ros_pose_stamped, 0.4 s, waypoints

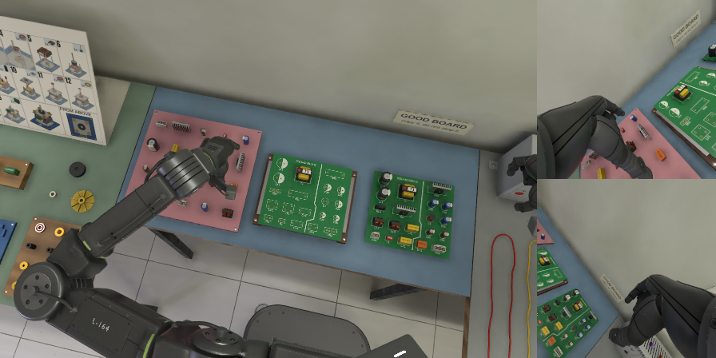R 439 -199 356, 0 0 -100, 97 26 0, 29, tips 13 10 104, 12 68 105, 6 37 63, -8 34 56, -18 32 50. L 445 298 157, -1 -9 -100, -99 12 0, 60, tips 13 11 103, 13 -88 104, 5 -37 62, -9 -34 56, -18 -33 50. Base. Camera 152 145 1009, 31 7 -95, 22 -98 0
right_pose: {position: {x: 0.4394, y: -0.1992, z: 0.3564}, orientation: {x: 0.610, y: 0.793, z: 0.000, w: 0.001}}
right_gripper: {position: 0.0295}
right_thumb: {thumb_x: 0.0125, thumb_y: 0.0102, thumb_z: 0.1043}
right_index: {index_x: 0.0121, index_y: 0.0680, index_z: 0.1051}
right_middle: {middle_x: 0.0055, middle_y: 0.0366, middle_z: 0.0626}
right_ring: {ring_x: -0.0081, ring_y: 0.0336, ring_z: 0.0556}
right_little: {little_x: -0.0178, little_y: 0.0325, little_z: 0.0501}
left_pose: {position: {x: 0.4453, y: 0.2977, z: 0.1567}, orientation: {x: 0.662, y: -0.748, z: 0.030, w: 0.036}}
left_gripper: {position: 0.0602}
left_thumb: {thumb_x: 0.0127, thumb_y: 0.0106, thumb_z: 0.1032}
left_index: {index_x: 0.0129, index_y: -0.0876, index_z: 0.1043}
left_middle: {middle_x: 0.0052, middle_y: -0.0368, middle_z: 0.0623}
left_ring: {ring_x: -0.0086, ring_y: -0.0340, ring_z: 0.0557}
left_little: {little_x: -0.0181, little_y: -0.0327, little_z: 0.0501}
base: {forward: 0.0000, left: 0.0000, turn_left: 0.000}

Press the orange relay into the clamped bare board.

right_pose: {position: {x: 0.4393, y: -0.1993, z: 0.3564}, orientation: {x: 0.610, y: 0.793, z: 0.000, w: 0.001}}
right_thumb: {thumb_x: 0.0125, thumb_y: 0.0103, thumb_z: 0.1043}
right_index: {index_x: 0.0121, index_y: 0.0684, index_z: 0.1051}
right_middle: {middle_x: 0.0055, middle_y: 0.0366, middle_z: 0.0623}
right_ring: {ring_x: -0.0082, ring_y: 0.0340, ring_z: 0.0551}
right_little: {little_x: -0.0176, little_y: 0.0325, little_z: 0.0503}
left_pose: {position: {x: 0.4479, y: 0.2815, z: 0.1438}, orientation: {x: 0.671, y: -0.742, z: 0.010, w: 0.017}}
left_thumb: {thumb_x: 0.0126, thumb_y: 0.0104, thumb_z: 0.1033}
left_index: {index_x: 0.0132, index_y: -0.0891, index_z: 0.1042}
left_middle: {middle_x: 0.0052, middle_y: -0.0368, middle_z: 0.0622}
left_ring: {ring_x: -0.0087, ring_y: -0.0341, ring_z: 0.0556}
left_little: {little_x: -0.0179, little_y: -0.0327, little_z: 0.0500}
